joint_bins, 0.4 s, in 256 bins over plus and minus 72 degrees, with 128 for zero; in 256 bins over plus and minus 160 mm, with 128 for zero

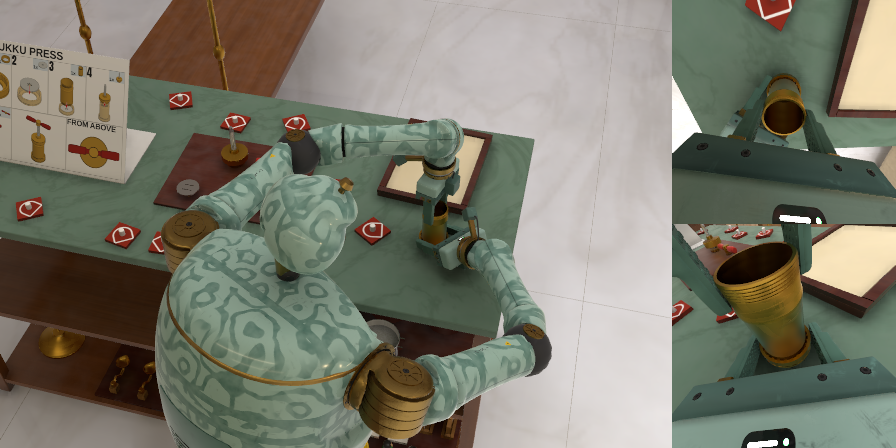R joints 80 17 -89 66 141 -32 119, 617 76 17, 19 88 -44, 98 -21 0, 67. L joints 100 12 -85 62 123 -114 8, 617 79 101, 0 0 -100, 98 19 0, 54. Torso joints 238. Base. Camera -494 -708 1507, 49 48 -73, 68 -74 -3

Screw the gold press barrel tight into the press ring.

128 128 128 128 128 128 128 132 121 127 141 129 122 118 60 111 128 128 128 128
